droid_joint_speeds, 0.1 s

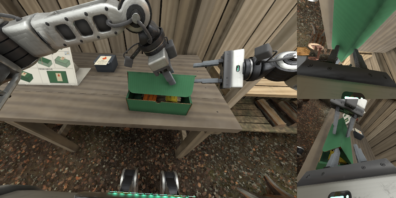R joints 61 76 -62 115 -36 41 -111, 427 -154 1008, 26 92 -29, 73 1 69, 44. L joints 96 23 -80 105 -87 69 -8, 416 -64 1001, 16 -51 -85, 99 2 17, 44. Torso joints 340. Base. Head 3 48. Camera 118 4 1210, 66 3 -75, 4 -100 0

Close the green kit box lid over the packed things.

[0.50, -0.34, -0.19, -0.63, -0.62, 0.77, 1.32, 0.68, -0.01, 0.02, 0.00, 0.00, 0.02, 0.00, -0.04, 0.53, 0.000, 0.000, 0.000, 0.00, 0.00, 0.00]
